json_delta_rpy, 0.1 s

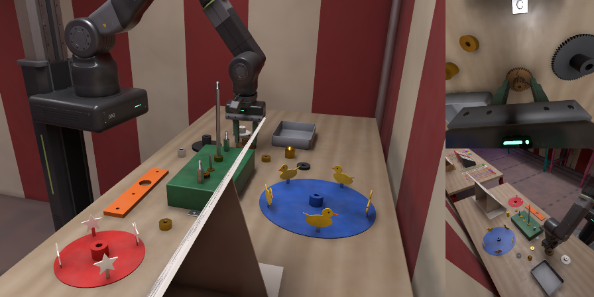R 563 73 27, -2 13 -99, -99 -16 0, 44. Base. Camera 959 -911 426, -40 83 -38, 90 43 -1

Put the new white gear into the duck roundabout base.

{"arm": {"position": {"x": -1.8, "y": 2.7, "z": 10.0}}}
